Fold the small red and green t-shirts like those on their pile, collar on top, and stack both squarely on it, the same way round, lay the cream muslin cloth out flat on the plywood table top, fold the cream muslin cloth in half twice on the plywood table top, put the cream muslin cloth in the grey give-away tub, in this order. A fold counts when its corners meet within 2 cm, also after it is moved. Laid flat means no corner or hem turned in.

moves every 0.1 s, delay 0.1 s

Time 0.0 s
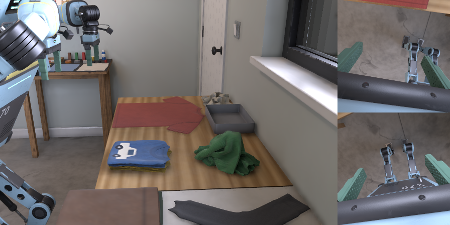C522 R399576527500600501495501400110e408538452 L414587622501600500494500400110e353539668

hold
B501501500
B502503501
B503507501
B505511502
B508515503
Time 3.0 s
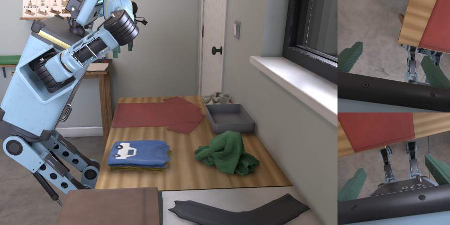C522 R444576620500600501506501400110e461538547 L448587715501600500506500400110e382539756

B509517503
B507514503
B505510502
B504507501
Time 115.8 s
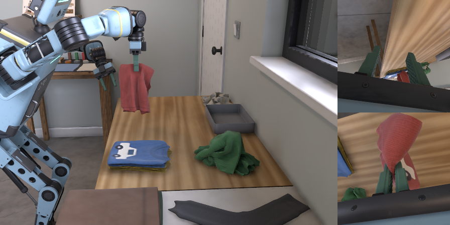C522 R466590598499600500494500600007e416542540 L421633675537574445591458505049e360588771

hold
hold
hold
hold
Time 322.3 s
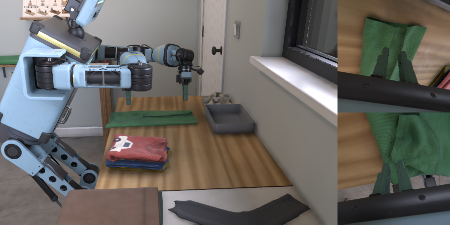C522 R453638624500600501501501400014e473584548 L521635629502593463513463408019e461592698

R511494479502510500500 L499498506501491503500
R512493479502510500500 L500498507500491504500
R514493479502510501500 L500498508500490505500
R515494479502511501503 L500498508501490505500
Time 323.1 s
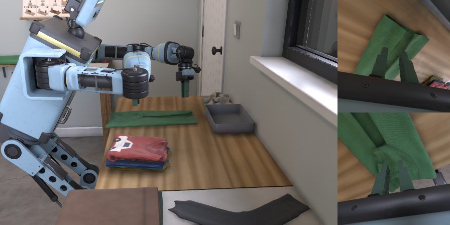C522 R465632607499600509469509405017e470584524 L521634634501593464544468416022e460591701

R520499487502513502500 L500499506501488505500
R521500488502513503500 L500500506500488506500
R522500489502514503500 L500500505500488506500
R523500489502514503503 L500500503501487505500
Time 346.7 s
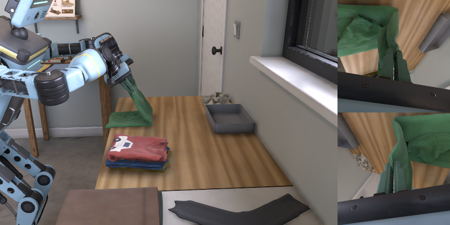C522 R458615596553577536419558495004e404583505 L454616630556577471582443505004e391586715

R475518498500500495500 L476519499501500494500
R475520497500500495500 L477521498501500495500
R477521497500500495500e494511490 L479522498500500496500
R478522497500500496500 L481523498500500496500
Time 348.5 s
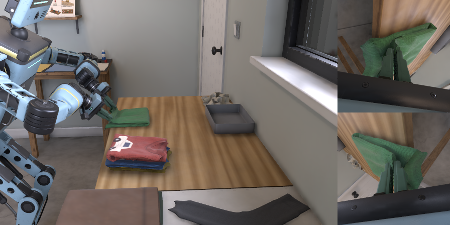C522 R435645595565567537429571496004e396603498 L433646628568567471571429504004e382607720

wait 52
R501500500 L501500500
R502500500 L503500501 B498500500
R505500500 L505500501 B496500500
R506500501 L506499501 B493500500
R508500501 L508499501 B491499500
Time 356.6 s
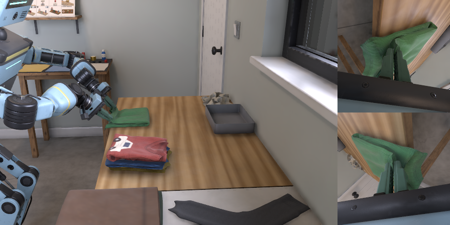C522 R434646594565567537429571496004e378601501 L432647628568567471571429504004e364604715

R495503500 L495503501
R496502500 L496503500500499500500
R497501500 L497501500
R497500500 L498500500
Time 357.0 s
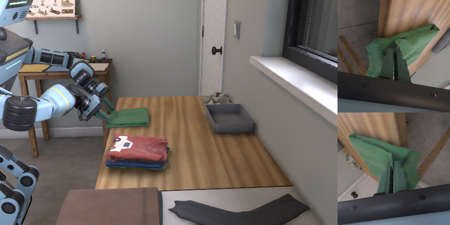C522 R432647595565567537429571496004e378602500 L430648628569567471571429504004e364605715

R498500499500500500510 L498499501500500500505
R499499499500500500505
R500499500500500500508 L499499500500500500508
R499499500
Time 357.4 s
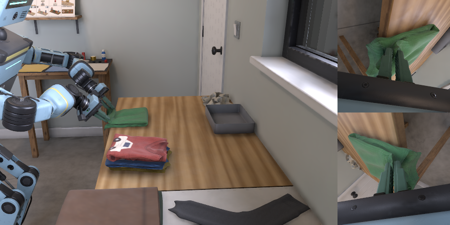C522 R432646594565567537429570496004e378602500 L430647628569567471571429504012e363604715

R498499500 L499499500
R497499500 L497499500
R495500500 L494500500
R492500499 L492501499
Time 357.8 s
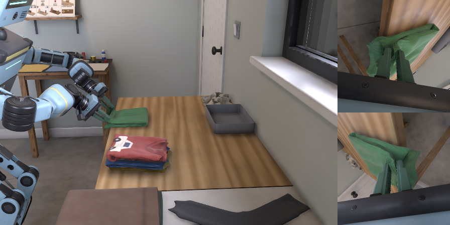C522 R430646594565567537429571496012e377602500 L428647628569567471571429504012e363605716

R490500499 L490501499500500500503
R489501499 L489501499
R489501500500500500504 L489501500
R490501500 L490501500
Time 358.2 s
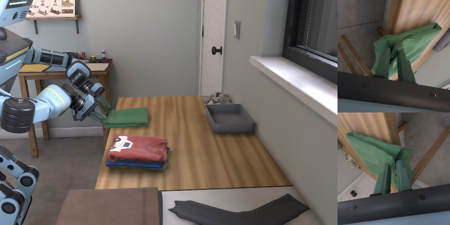C522 R426646594565567537429571496016e376603498 L424647628569567471571429504015e362606717

R491501499500500500503 L491501499500500500504
R491501499 L492501499
R491501500500500500503 L491501499501500500503
R491501499 L491501500
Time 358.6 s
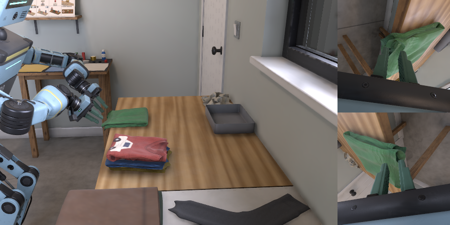C522 R422647594565567537429571496022e376604498 L420648628569567472571429504022e361607717

R492502499 L492502499500500500500
R495501500 L495501500
hold
hold
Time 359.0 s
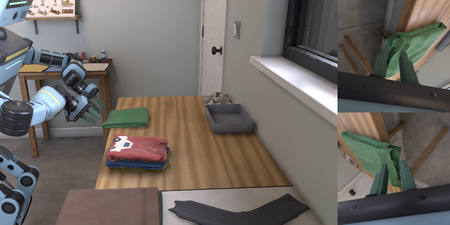C522 R419647594565567537429571496022e375605497 L417648628569567472571429504022e360607718

hold
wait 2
R501498500500500500515 L501498499500500500514
R501496500500499499529e501495499 L501496499499501499529
R501496500501499499500e501494499 L501496499
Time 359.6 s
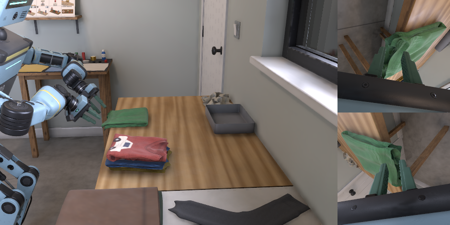C522 R420646594565566537430571496036e375604497 L418647627569566471570429504045e360607718

R501497501501499500530e500497499 L502497499499501499521
R502498501501499500500 L503498498
R503499501501499499515 L503499499499501500515
R504499501 L503500499499501500500
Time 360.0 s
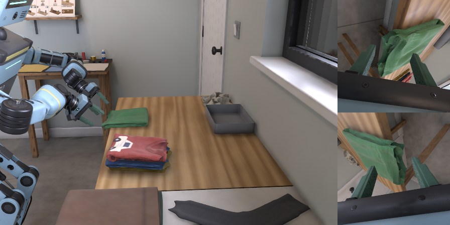C522 R421645594565565539430572496079e375603497 L419646627569566469570429504079e360607718

R504499501501499499506 L504500500499501499506
R504501501 L504501500
R505504500500500499506 L505504500500500499506
R506507501 L507507500
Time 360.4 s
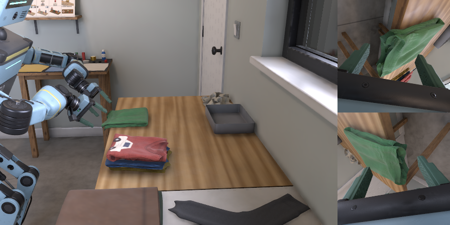C522 R423646594565564540431573496091e375603497 L421647627570564468569428504091e360607718

R507510501500500500505 L508510500500500499505e501503498
R509512500500500499500 L509511501e502502497
R510513500500500499506 L509512501500500499506
R510513501 L510512501
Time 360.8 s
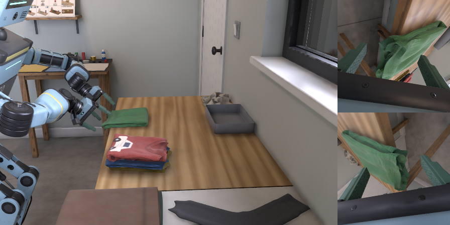C522 R426651595566564540432573496102e375606498 L424652627570564468568427504102e361609717

R510511501500500499506 L510511501500500499506
R510509501 L510509500
R510506500500500499500 L510507500500500499500
R511503501501500499500 L511503501
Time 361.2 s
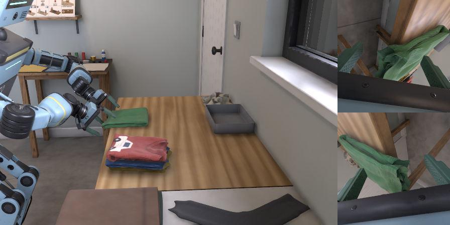C522 R431655595567563540433574496108e375608499 L429656627571563468567426504108e361611715

R512501501e503497503 L512501501500500499500
R512501501500500499500 L512500501
R512500500 L511500501500500499500
R509501500500500499500 L510500501
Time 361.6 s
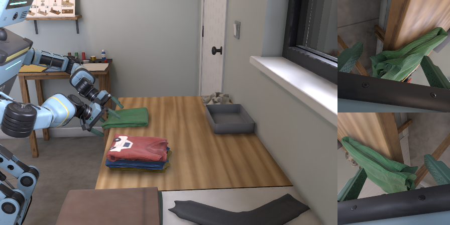C522 R436655595568562540434575496108e376607501 L434656628572562468566425504108e362610714

R506500501500500499491 L507500500500500499491
R503500500
R501498500500500500490 L500499500500500500482
R500498500 L499498500
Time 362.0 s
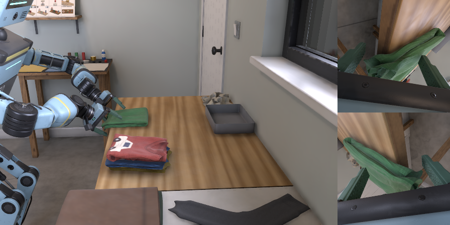C522 R438655595568561540434575496090e377607501 L436656628572561468566425504090e362610714

R499497500500500500491 L499497500500500500491
R498496500 L498496500
R497495500500500500491 L497495500500500500490
R496494500 L496494500
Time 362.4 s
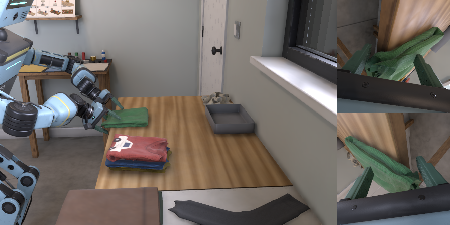C522 R437653595568561540434575496072e377607501 L434654628572561468566425504071e362610714

R495494499 L496494500
L497496500
hold
hold
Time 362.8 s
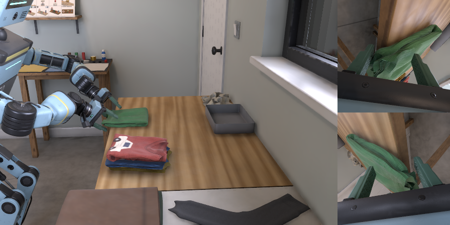C522 R435652595568561540434575496072e376606500 L433653628572561468566425504071e362609715

R500500500
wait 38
R499498500500500500490 L499499500500500500491
R498497500500500500480 L498497500500500500481
R498496500 L497496500
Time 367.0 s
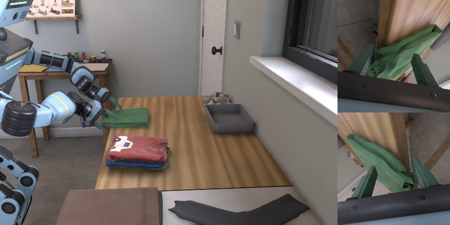C522 R435651595568561540434575496052e376606500 L433652628572561468566425504055e362609715

R497497500500500500490 L497497499500500500487e501496500
R498498500 L498498500
R498499500500500500492 L499499500500500500493
R498500500 L498501500
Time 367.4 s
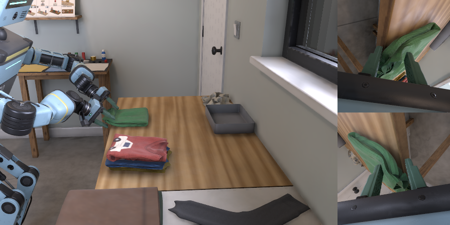C522 R434650595568561540434575496034e376605500 L432651628572561468566425504035e362608715

R498501500500500500494 L498501500500500500493
L498501500
R498502500500500500494 L498502500500500500493
R498502500 L499502500
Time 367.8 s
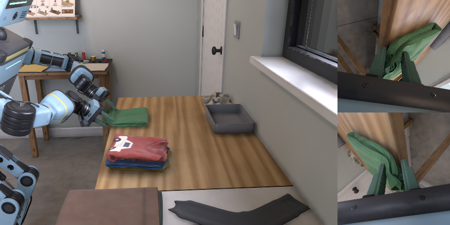C522 R433651595568561540434575496022e376606500 L431652627572561468566425504021e362608715

R499502499500500500493 L499502500500500500494
R499502500 L499502500
R499502500 L499502500
hold
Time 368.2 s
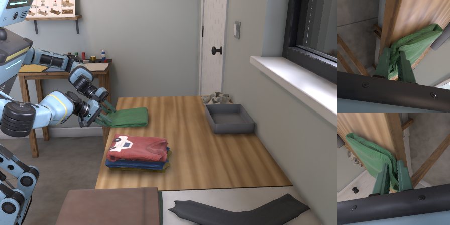C522 R433651595568561540434575496015e376606499 L431652627572561468566425504015e362609715

hold
R500500500500500500493 L500501500500500500492
R500501500 L500501500500500500492
hold
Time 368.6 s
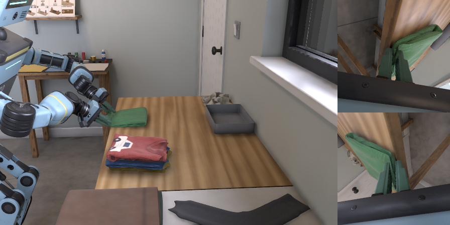C522 R433651595568561540435576496009e376606499 L431652627572561468565424504008e362609715

hold
hold
hold
hold
R500501500
hold
L500501500
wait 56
R500499500 L500500500
R501494500500500501500 L501494500500500501500
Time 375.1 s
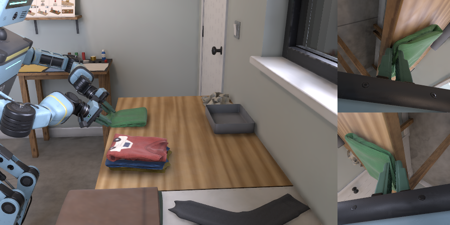C522 R433652595568561540435576496009e376607499 L431653627572561468565424504008e361609715

R502488500500500502500 L502488500500500502500
R503483500500500502500 L503483500500500502500
R503481500500500503500e505484500 L503481500500500503500
R504480501500500503500e506481501 L503479500500500503500
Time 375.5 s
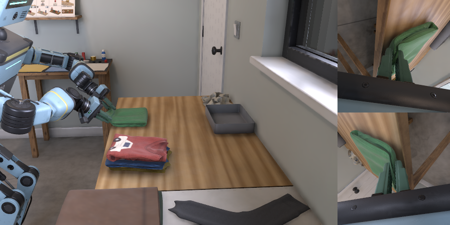C522 R434645595566563540432573496009e377602499 L432646628570563468568427504008e363605716

R505479501499500503500 L504479500500500504500
R506479501499500505500 L505478500500500505500
R507478500500500506500 L507477500500500505500e507479499
R508477500500500506500 L508477500499500506500
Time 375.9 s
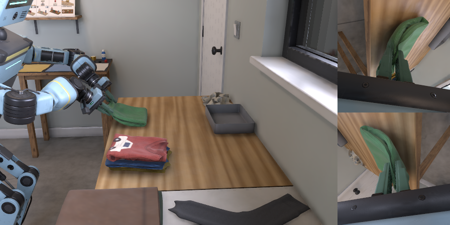C522 R436636595562568540427568496009e379594500 L434637628566568468573431504008e366597715

R509476500499500506500 L509477500499500506500
R510475501499500506500 L509475500500501506500
R509475501499500507500 L509474500500501507500
R509474501500500508500 L508473500499500508500
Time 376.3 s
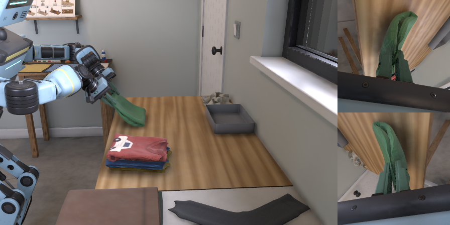C522 R440625595555574539421561495009e382586503 L439626628559574468579439504008e369589713

R509473500500500509500 L507473500499500510500
R508473501499500510500 L507473500499500511500
R507473501499500511500 L507473500499500511500
R505474500499500511500e505481513 L505473500499500511500e507480488
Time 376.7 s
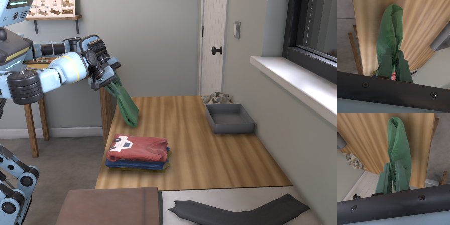C522 R444612596542582538412547495008e384579507 L442613628546582467588453506008e372582708

R503475499499500511500e504481513 L502474500500500510500
R500476500499500510500 L499475500500501510500
R498477500499500510500 L497477500499501510500
R496478500499500510500 L496478500499500510500
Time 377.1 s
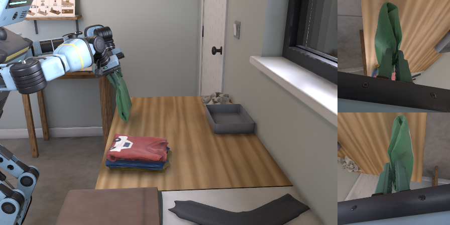C522 R444603596530588537406534495008e386572513 L442604628534588466594466505008e375575703

R496479500500500510500 L496479499499500510500
R496480500500500510500 L496480499500500510500
R497481500499500509500 L496481499500500509500
R496482500499500508500 L495481500499500508500
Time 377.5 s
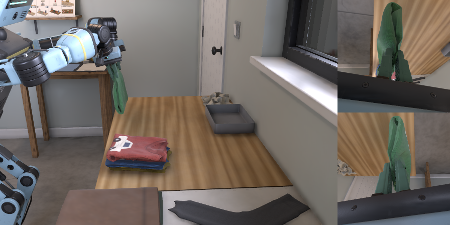C522 R443594596517591537402520495008e387567518 L441595628521591466598479506008e377569698

R495482500499500508500 L495482500499500508500
R494483499499500508500 L494483500500500508500
R493484499499500507500 L492484499500501508500
R493485499500500506500 L492485499500501507500
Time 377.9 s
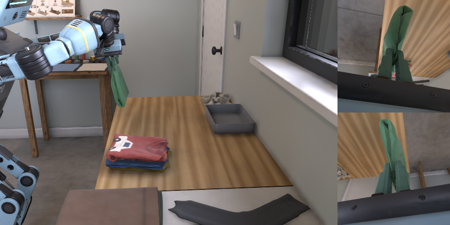C522 R440587595506593536401509494008e387563523 L438588628510593465599491506008e378565693

R493487500500500506500 L493487499500500505500
R495492500 L496491500500500503500
hold
hold
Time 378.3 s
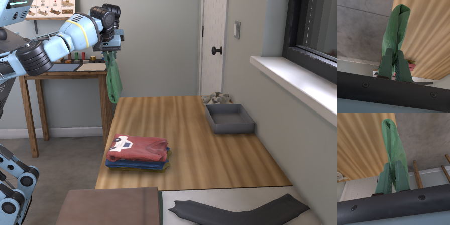C522 R438583595501593536400504494008e387561525 L436584628505593465600496506008e378563691

hold
hold
hold
hold
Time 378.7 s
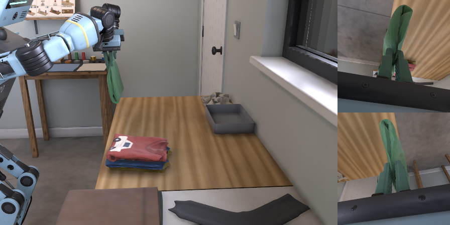C522 R438583595501593536400504494008e387561525 L436584628505593465600496505008e378563691

hold
hold
hold
hold
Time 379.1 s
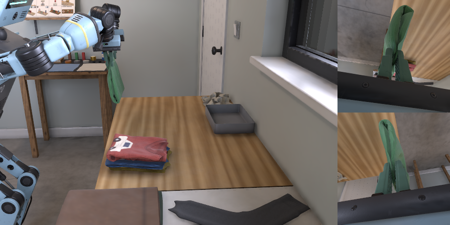C522 R438583595501593536400504494008e387561525 L436584628505593465600496505008e378563691

hold
hold
hold
hold
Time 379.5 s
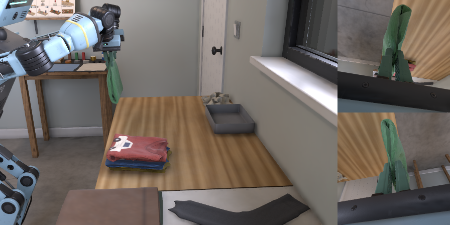C522 R438583595501593536400504494008e387561525 L436584628505593465600496505008e378563691

hold
hold
hold
hold
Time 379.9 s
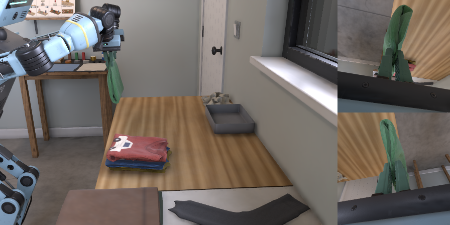C522 R438583595501593536400504495008e387561525 L436584628505593465600496505008e378563691

hold
hold
hold
hold
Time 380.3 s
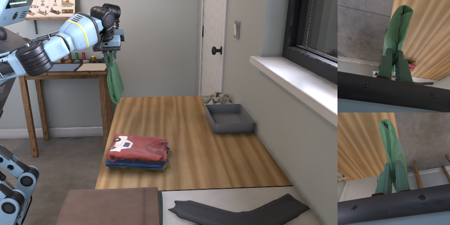C522 R438583595501593536400504494008e387561525 L436584628505593465600496505008e378563691

hold
hold
hold
hold
B500499500
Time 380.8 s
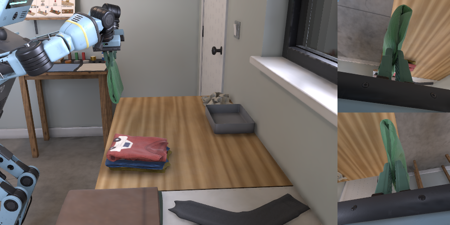C522 R438583595501593536400504494008e387561525 L436584628505593465600496505008e378563691

B500496500
B500492499
B501489498
B501485498
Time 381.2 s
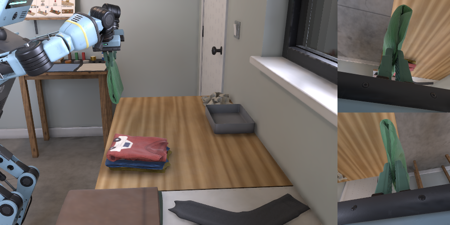C522 R438583592502593536400504495008e387561522 L436584625505593465600496505008e378563688

B501481498
B501478498
L499500499 B501475497
B501472496
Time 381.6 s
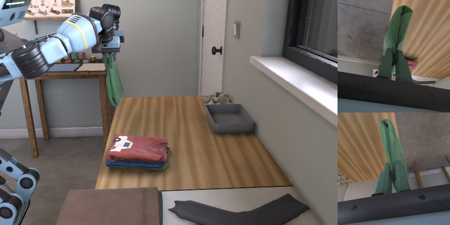C522 R439583583502593536400504495008e387561512 L437584616505593465600496505008e380563678

B501469496
B501467496
B501466496
B501464496
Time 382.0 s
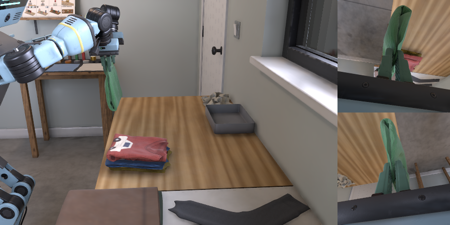C522 R440583568502593536400504497008e387561497 L439584600505593465600496503008e382563663

B501463496
B501462496
B501461495
B502461495
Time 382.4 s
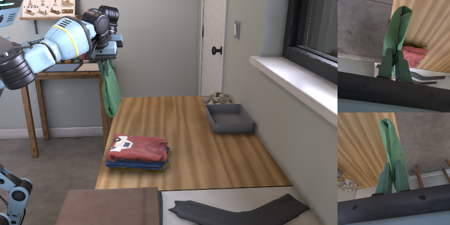C522 R441583550503593536400504498008e387561479 L440584582504593465600496502008e384563646

B502461495
B501462496
B501463496
B501465496
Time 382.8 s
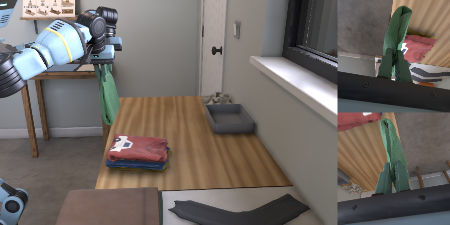C522 R442583531503593536400504499008e387561461 L441584563504593465600496501008e386563628

B501467496
B501468496
B501471496
B501474497
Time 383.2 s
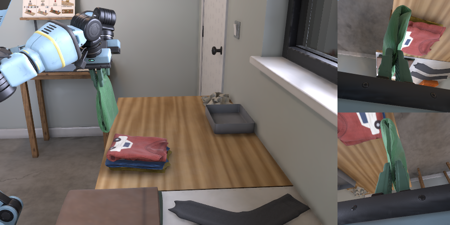C522 R442583515504593536400504500008e386561446 L442584547503593465600496500008e388563613

B501477497
B501479498
B501483498
B500487498
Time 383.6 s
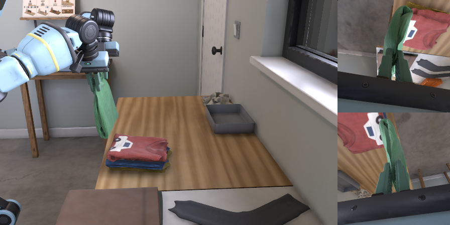C522 R442583504504593536400504501008e386561436 L442584536503593465600496499008e388563603

B500490498
B500494499
hold
hold
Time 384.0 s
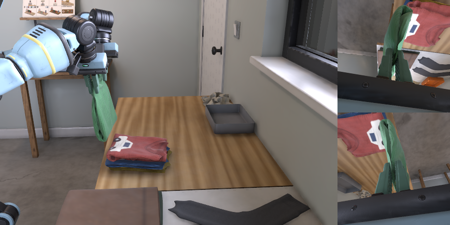C522 R442583499504593536400504502008e386561433 L442584532503593465600496498008e389563600

hold
hold
hold
hold
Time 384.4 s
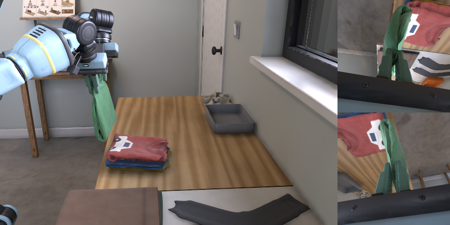C522 R442583500504593536400504502008e386561433 L442584532503593464600496498008e389563600

R499500500 L499500500
R498500500 L498500500 B501500500
R497500500 L497500500 B503500500
R497500500 L497500500 B504500500
